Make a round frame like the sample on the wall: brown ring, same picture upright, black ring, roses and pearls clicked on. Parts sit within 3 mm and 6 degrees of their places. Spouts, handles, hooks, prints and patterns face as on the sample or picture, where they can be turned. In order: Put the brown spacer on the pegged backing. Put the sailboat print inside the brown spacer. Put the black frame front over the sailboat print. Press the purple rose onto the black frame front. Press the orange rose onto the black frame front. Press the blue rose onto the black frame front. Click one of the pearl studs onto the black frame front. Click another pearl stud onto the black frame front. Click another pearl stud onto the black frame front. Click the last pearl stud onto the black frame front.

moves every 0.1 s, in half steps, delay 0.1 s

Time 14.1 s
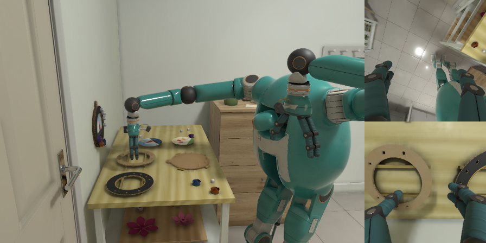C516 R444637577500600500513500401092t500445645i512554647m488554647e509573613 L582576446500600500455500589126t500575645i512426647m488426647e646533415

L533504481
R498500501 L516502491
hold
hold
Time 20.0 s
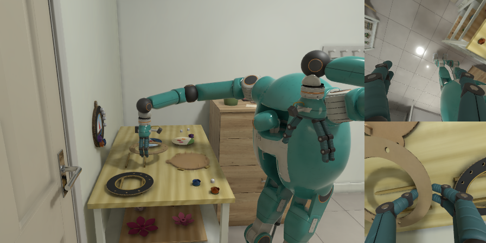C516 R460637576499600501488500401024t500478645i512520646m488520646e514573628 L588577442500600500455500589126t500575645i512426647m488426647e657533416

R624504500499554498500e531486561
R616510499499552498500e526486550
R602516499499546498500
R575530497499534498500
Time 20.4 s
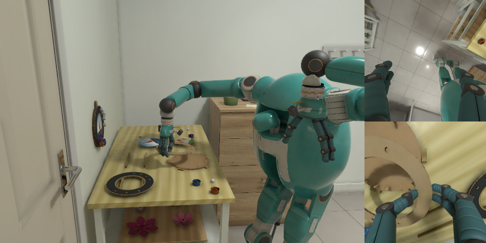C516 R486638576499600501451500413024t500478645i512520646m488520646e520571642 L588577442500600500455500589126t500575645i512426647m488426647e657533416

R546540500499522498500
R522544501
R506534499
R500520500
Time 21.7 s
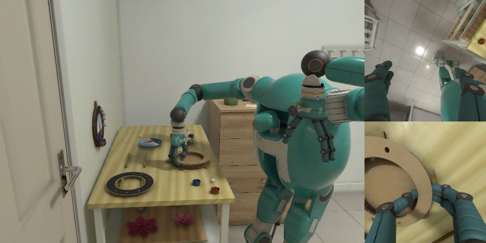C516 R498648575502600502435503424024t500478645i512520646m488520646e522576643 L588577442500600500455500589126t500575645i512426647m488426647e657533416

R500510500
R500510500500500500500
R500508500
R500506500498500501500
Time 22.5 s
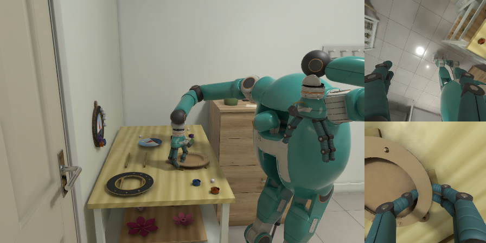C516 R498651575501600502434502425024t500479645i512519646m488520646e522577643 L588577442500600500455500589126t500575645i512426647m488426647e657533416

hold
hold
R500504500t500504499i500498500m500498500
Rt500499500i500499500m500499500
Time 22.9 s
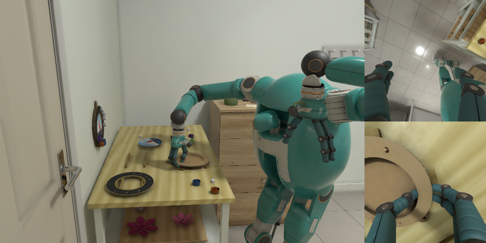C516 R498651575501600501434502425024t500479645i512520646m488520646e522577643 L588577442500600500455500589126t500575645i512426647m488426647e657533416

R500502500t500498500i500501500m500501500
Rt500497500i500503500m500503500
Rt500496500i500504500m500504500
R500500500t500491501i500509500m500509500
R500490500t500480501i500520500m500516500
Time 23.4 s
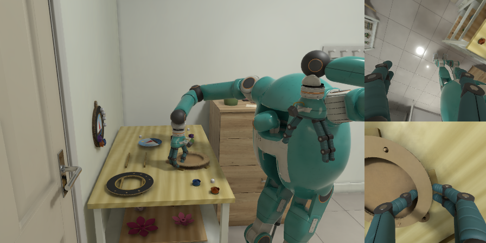C516 R498651575501600501434501425030t500476644i512523646m488523646e523577644 L588577442500600500455500589126t500575645i512426647m488426647e657533416

R498474501t500469499i500529499m500523500
R496452506498498501500t500471499i500528500m500526500
R492440517499492503500t500479500i500522500m500524500
R477448543501480502500
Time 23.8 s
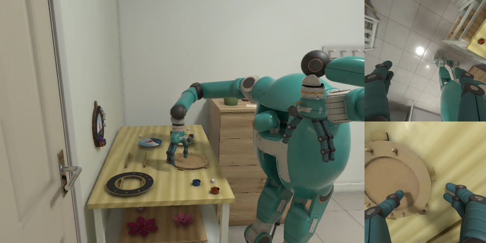C516 R497644576500600500435500424090t500444645i512553646m488549647e523574645 L588577442500600500455500589126t500575645i512426647m488426647e657533416

R462464572500468500500i500505500
R450482590499458498500t500499500
R446496600499452498500t500501500
R443502604500450500500
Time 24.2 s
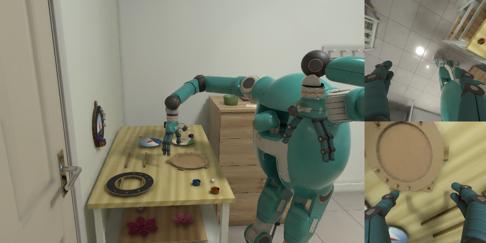C516 R488637592500600500456500410106t500437645i512560647m488560647e528565652 L588577442500600500455500589126t500575645i512426647m488426647e657533416

R442504606501450502500 L500500500
R442506606500450500500
R442506606500450500500
R440504607501448502500
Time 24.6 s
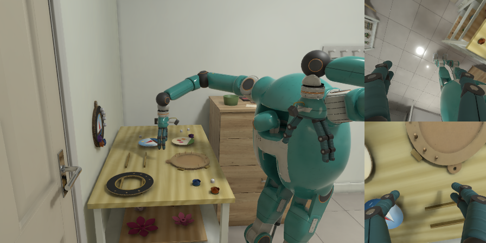C516 R476638615500600500491500400105t500438645i512560647m488560647e533560658 L588577442500600500455500589126t500575645i512426647m488426647e657533416

R440504607501448502500
R442506602500450500500
R443506599500452500500e485518485
R450504590503456501500
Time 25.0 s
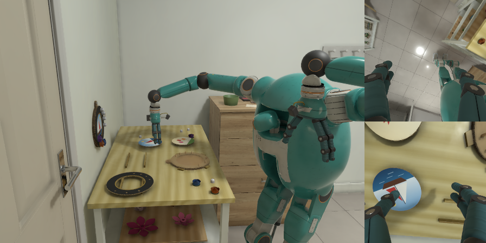C516 R463639638501600499528499404105t500438645i512560647m488560647e533562658 L588577442500600500455500589126t500575645i512426647m488426647e657533416

R459502575503464503500
R471502552501474502500
R480500535501484502500
R492502517503492501500
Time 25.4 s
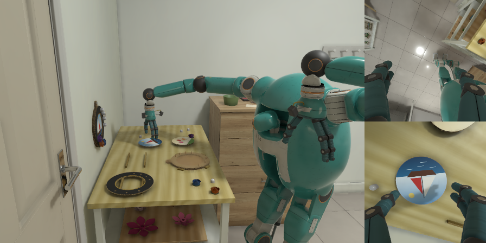C516 R455640652500600499550499413105t500438645i512560647m488560647e529566654 L588577442500600500455500589126t500575645i512426647m488426647e657533416

hold
R500500500
R500500500500500500500
hold
hold
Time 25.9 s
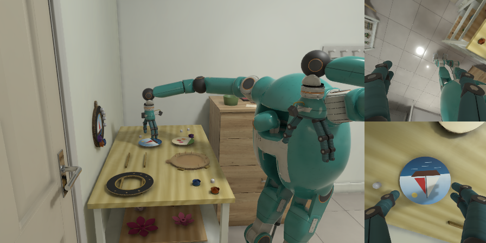C516 R455640653500600500552500414105t500438645i512560647m488560647e528567653 L588577442500600500455500589126t500575645i512426647m488426647e657533416

Rt500498500i500503500m500503500
Rt500487497i500514497m500514497
Rt500476492i500525492m500528491
Rt500466483i500530487m500534484
Rt500474484i500528485m500526485
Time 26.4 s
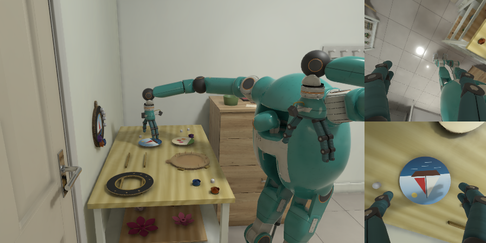C516 R455640653500600500552500414126t500420641i512579642m488580642e529567653 L588577442500600500455500589126t500575645i512426647m488426647e657533416

Rt500485489i500519488m500516489
Rt500493494
hold
hold
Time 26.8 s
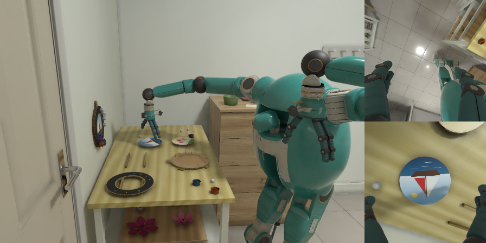C516 R455640653500600500551500414126t500399626i512601630m488600630e528567653 L588577442500600500455500589126t500575645i512426647m488426647e657533416

R498510501t500509508i500490506m500490506
R498522501t500512510i500487508m500487508
R500536500t500512509i500487508m500487508
R498542501t500502502i500500499m500501500
R500540500t500504503i500498501m500498501
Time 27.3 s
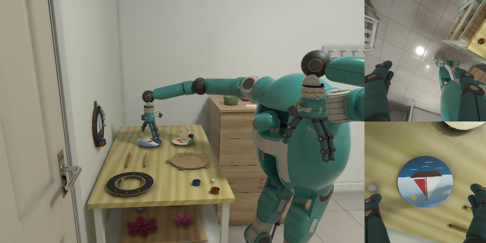C516 R455644653500600500551500414126t500409635i512589637m488589637e528569652 L588577442500600500455500589126t500575645i512426647m488426647e657533416

R500532500t500502502i500497503m500496503
R500526500t500506504i500496503m500493504
R500520500i500496503
R500510500i500498501m500498501
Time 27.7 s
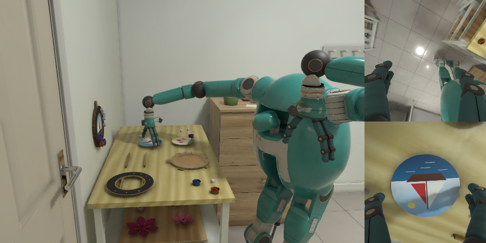C516 R455652653500600500552500414126t500412638i512587639m488586639e527573650 L588577442500600500455500589126t500575645i512426647m488426647e657533416

Rt500505503i500496502m500497502
R500500500t500499500i500499500m500501500
Rt500503501i500497501m500498501
Rt500501500i500501500m500499500
Rt500503502i500500501m500497502
Ri500493505m500497502
Rt500502502i500496503
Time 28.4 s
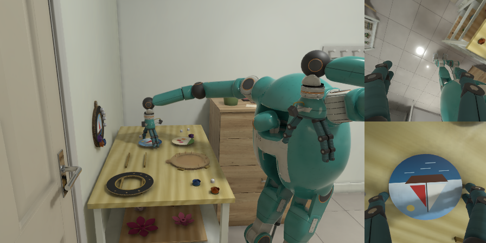C516 R455653653500600500552500414126t500418641i512584640m488582641e527574650 L588577442500600500455500589126t500575645i512426647m488426647e657533416

Rt500504502i500495503m500496502
Rt500504502i500496502m500497502
Rt500503502m500497502
Rt500499499i500499500m500501499
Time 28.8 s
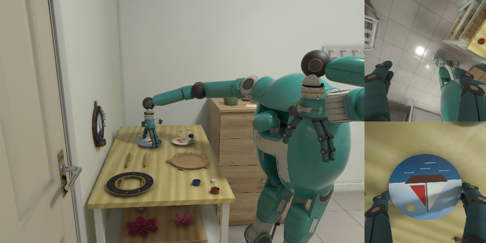C516 R455653653500600500552500414126t500422644i512578644m488578644e527574650 L588577442500600500455500589126t500575645i512426647m488426647e657533416

Rt500500499i500499501m500501500
Rt500502500i500498501m500499500
R500498500t500502501i500497501m500499501
R500488500i500497502m500498501
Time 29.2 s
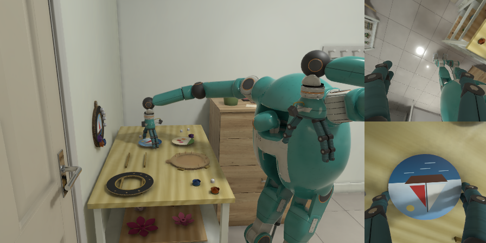C516 R455653653500600500552500414126t500422643i512577645m488578644e527574650 L588577442500600500455500589126t500575645i512426647m488426647e657533416

R500472500i500497501
R505454496500502500500t500502501
R513442485500504500500t500503502i500497501m500499501
R533446466500508500500i500498501
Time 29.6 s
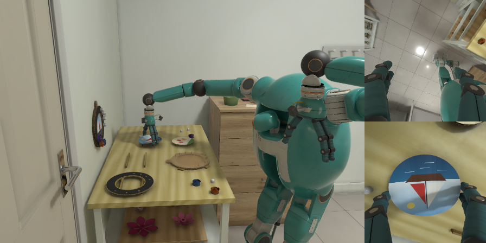C516 R455646653500600500551500414126t500422644i512576645m488577645e528571652 L588577442500600500455500589126t500575645i512426647m488426647e657533416

R554460444499512498500
R571478427499516498500i500497502m500498501e537440534
R578490418499520498500
R581498412499520498500t500501500m500499500
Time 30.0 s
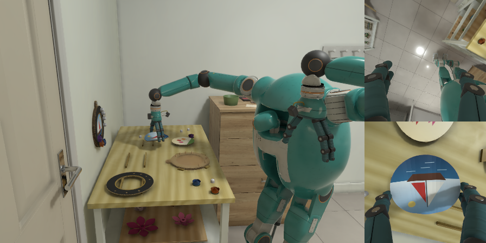C516 R467638640499600501542501409126t500424645i512576646m488576646e535559660 L588577442500600500455500589126t500575645i512426647m488426647e657533416

R584500408499520498500
R584502408500520500500
R584502408498520501500i500498500
R584502408497522499500
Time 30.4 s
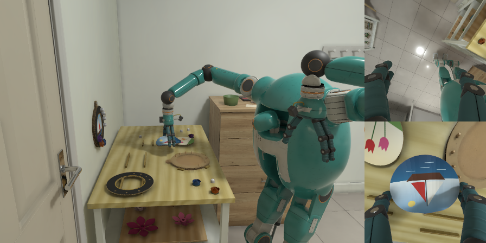C516 R485638620499600501528501404126t500423644i512575647m488575646e540551663 L588577442500600500455500589126t500575645i512426647m488426647e657533416

R583500411499522498500m500501500
R579502415499520498500t500501501
R574506419499518498500i500499501
R563518431499516498500
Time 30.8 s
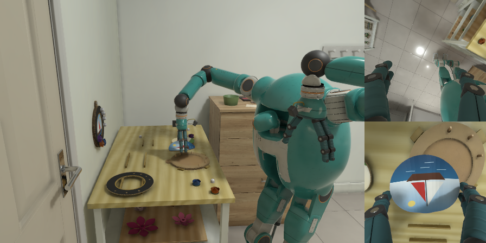C516 R502638602499600501513501401126t500423644i512575646m488576646e539552662 L588577442500600500455500589126t500575645i512426647m488426647e657533416

R550528445500512500500t500501500
R528532468498508501500
R510528487
R502518499
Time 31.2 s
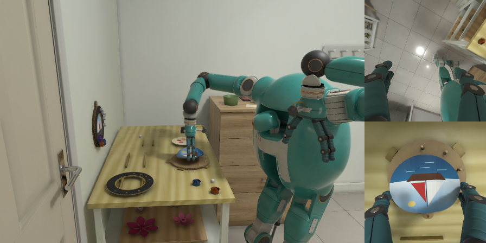C516 R511644592499600500505500400126t500423644i512576646m488576646e535561659 L588577442500600500455500589126t500575645i512426647m488426647e657533416

hold
R500502500
hold
R500500500
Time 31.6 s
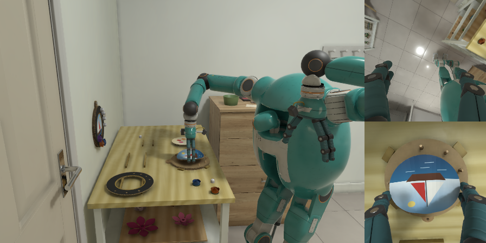C516 R511645592499600500505500400126t500423644i512575646m488576646e535563659 L588577442500600500455500589126t500575645i512426647m488426647e657533416

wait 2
R501506497
R499512494
R498516495
R499516498
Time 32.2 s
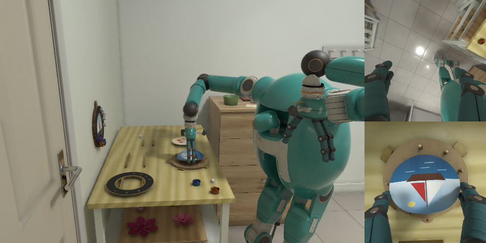C516 R511646591499600500505500400126t500423644i512575646m488576646e534564659 L588577442500600500455500589126t500575645i512426647m488426647e657533416

R500516500
R500514500
R500508500
hold
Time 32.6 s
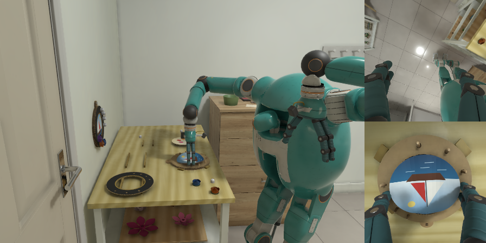C516 R511650591499600500505500400126t500423644i512575646m488576646e534567658 L588577442500600500455500589126t500575645i512426647m488426647e657533416

hold
Ri500499500
Rt500499500i500499500
Rt500498499i500502499m500502499
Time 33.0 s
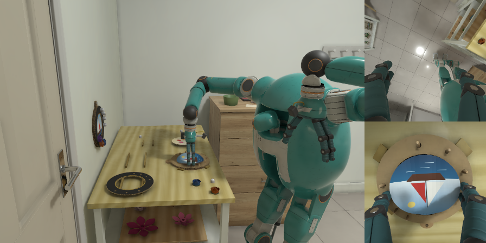C516 R511650591499600500505500400126t500423644i512576646m488576646e534567658 L588577442500600500455500589126t500575645i512426647m488426647e657533416

Rt500497498i500503498m500503498
Rt500497498i500504498m500505497
Rt500495497i500506497m500506497
Ri500504498m500504498
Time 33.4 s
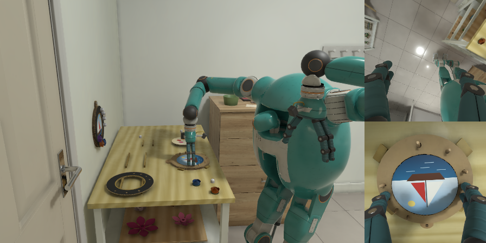C516 R511650591499600500505500400126t500419642i512579644m488579644e534567658 L588577442500600500455500589126t500575645i512426647m488426647e657533416

Rt500498499
Ri500500499m500500499
Rt500501501
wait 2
R500496500
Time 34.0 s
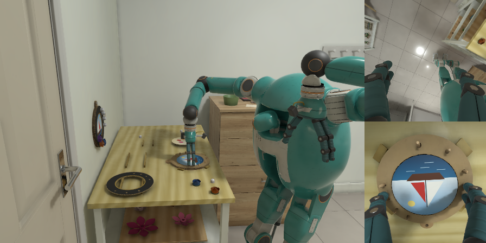C516 R511650591499600500505500400126t500417641i512581642m488582642e534567658 L588577442500600500455500589126t500575645i512426647m488426647e657533416

R500490500
R500482500
R500476500
R500476500
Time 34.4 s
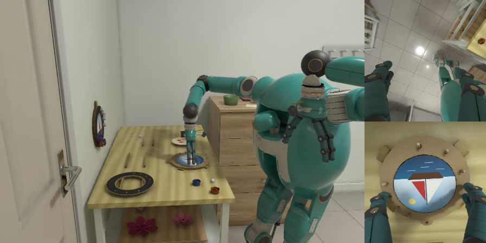C516 R511647591499600500505500400126t500417641i512582642m488582642e534566659 L588577442500600500455500589126t500575645i512426647m488426647e657533416

R500480500
R500486500
hold
hold
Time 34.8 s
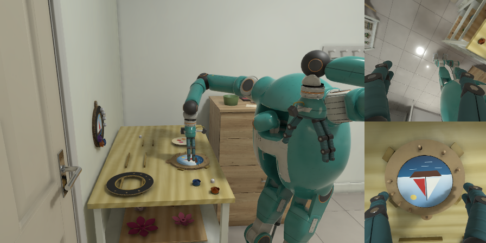C516 R511643591499600500505500400126t500417641i512582642m488582642e534563659 L588577442500600500455500589126t500575645i512426647m488426647e657533416

hold
R500486500t500510504i500493504m500493504
R499470498t500513504i500489505m500490505
R494452496i500489504m500490504
R483444490i500491502m500491502e495476493
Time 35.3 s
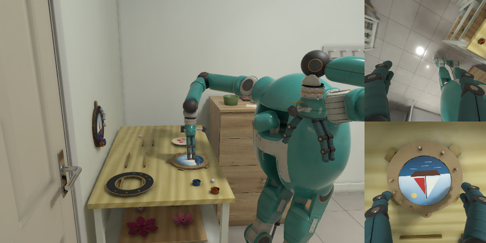C516 R511640591499600500505500400126t500425644i512576645m488577645e534561659 L588577442500600500455500589126t500575645i512426647m488426647e657533416

R455454472502502499500i500487501m500486501e474502475
R428474455502504499500t500501500i500488500m500487500e454534455
R409498442499504498500t500506500i500489500m500489500
R401510439500504500500t500511500i500489500m500489500
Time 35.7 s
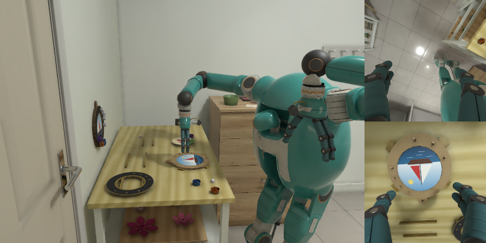C516 R502631585499600500504500400113t500430645i512561647m488561647e529561654 L588577442500600500455500589126t500575645i512426647m488426647e657533417

R396512438501506502500t500510500i500489500m500488500
R396516437t500509500i500489500m500488500
R395518435499504503500t500508500i500496500m500495500
R395518435499506503500t500509500i500496500m500496500
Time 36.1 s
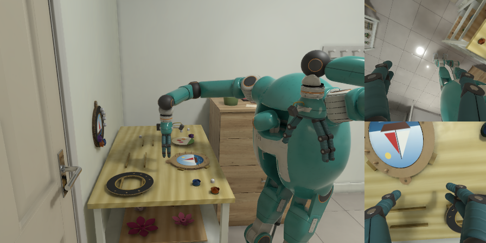C516 R480634572501600500501500400088t500442646i512548647m488547647e518573636 L588577442500600500455500589126t500575645i512426647m488426647e657533416

R396518437499506503500t500509500i500496500
R399518439499504503500t500503500i500500499m500499500
R409516446499504503500t500499500i500498500m500497500
R426512456t500501500m500499500
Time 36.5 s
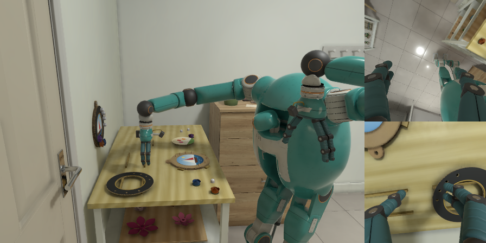C516 R458638558501600500497500400076t500451646i512544647m488544647e510577612 L588577442500600500455500589126t500575645i512426647m488426647e657533416

R447508469502502504500t500505500
R465506480502502504500t500502500m500499500
R481504491t500502500i500498500m500498500
Rt500502500i500500499m500500499
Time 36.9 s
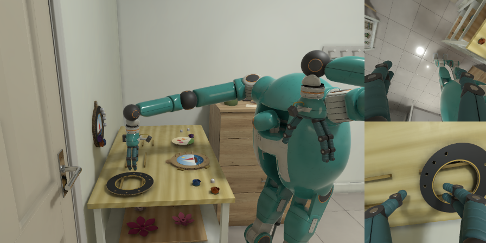C516 R447640550501600500495501400072t500453646i512543647m488543647e508575592 L588577442500600500455500589126t500575645i512426647m488426647e657533416

Ri500498500m500499500
Rt500502500i500501500m500501500
hold
hold
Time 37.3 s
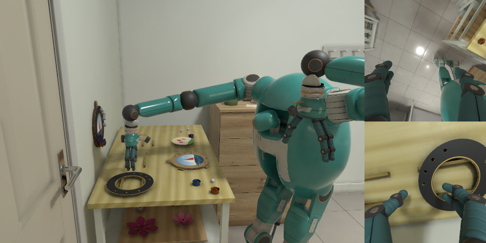C516 R446640550500600501495501400070t500455646i512542647m488542647e509575591 L588577442500600500455500589126t500575645i512426647m488426647e657533416

R504510500500508500500t500505500i500495500m500495500
R510520498500514500500
R514530498500520500500t500505500i500495500m500495500
R516536497498524501500t500505500i500495500m500495500
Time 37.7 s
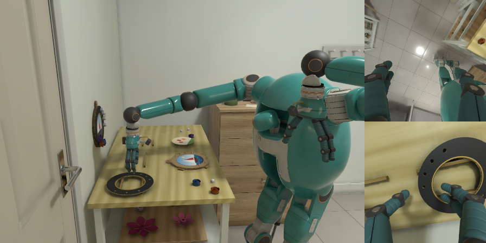C516 R447643550500600501488501401062t500459646i512539647m488539647e509577592 L588577442500600500455500589126t500575645i512426647m488426647e657533416

R513536499498518501500t500502500i500498500m500498500
R506530499500508500500t500502500i500498500m500498500
R501524497t500502500
R499520498i500498500m500498500
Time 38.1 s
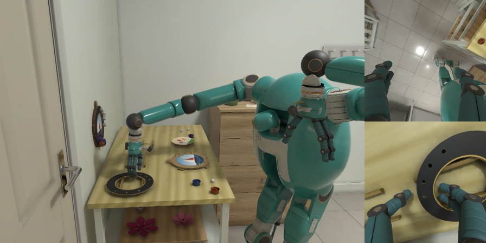C516 R450650550499600500478500403056t500463646i512536647m488536647e510581594 L588577442500600500455500589126t500575645i512426647m488426647e657533416

R500512500t500502500
Rt500501500i500499500m500499500
hold
hold
Rt500505500i500496500m500496500
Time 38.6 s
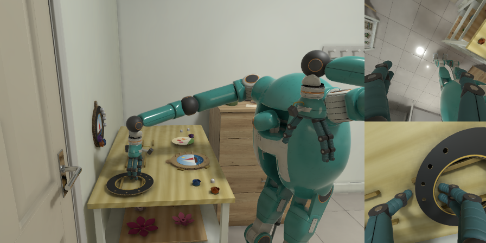C516 R450652550499600500478500403053t500464646i512535647m488535647e510582593 L588577442500600500455500589126t500575645i512426647m488426647e657533416

Rt500513500i500488500m500488500
Ri500488500m500488500
Rt500503499i500497499m500497499
Rt500505498i500497499m500496499
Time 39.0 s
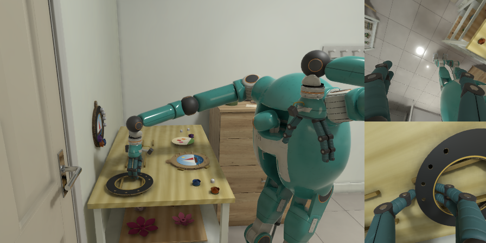C516 R450652550500600500478500403036t500473646i512526647m488527647e510582593 L588577442500600500455500589126t500575645i512426647m488426647e657533416

Rt500509497i500495498m500494498
hold
Rt500509498i500494499m500492499
hold
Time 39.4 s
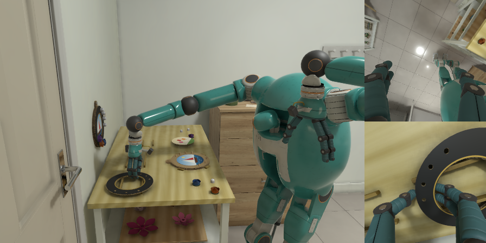C516 R450652550500600500478500403035t500474645i512526646m488527646e510582593 L588577442500600500455500589126t500575645i512426647m488426647e657533416

Rm500492498
hold
R500498500
R500488500
R500474500e492484512
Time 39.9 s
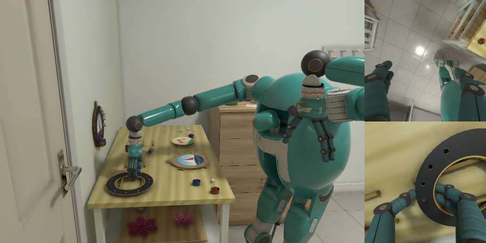C516 R450652550500600500478500403035t500474645i512526646m488527647e510582593 L588577442500600500455500589126t500575645i512426647m488426647e657533416

R502456504e492476521
R509446511499496498500e493476534
R524446529499484498500
R544460551500470500500
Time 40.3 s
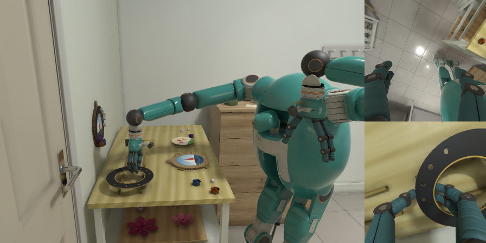C516 R450643551500600500479500402035t500474645i512526646m488527646e509578597 L588577442500600500455500589126t500575645i512426647m488426647e657533416

R559474570500460500500
R568486581500454500500
R575498585501450497500
R575500587501450497500
